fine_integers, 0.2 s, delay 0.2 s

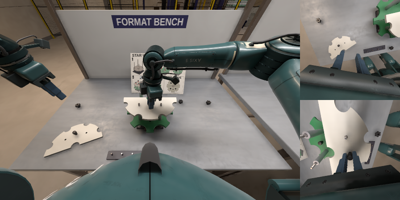R 417 -2 209, -1 6 -100, -97 -26 -1, 17. L 375 328 309, 13 -6 -99, -42 -91 0, 35. Base. Head 0 45. Camera 111 0 544, 71 0 -71, 0 -100 0
41740,-192,20902,-24584,18910,656,1685,37516,32751,30919,30268,-6660,2171,3487,0,0,0,-5,7846

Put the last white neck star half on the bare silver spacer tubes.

41742,-192,20802,-24588,18906,656,3385,37489,32747,30934,30269,-6660,2174,3543,10,12,2,-6,7822
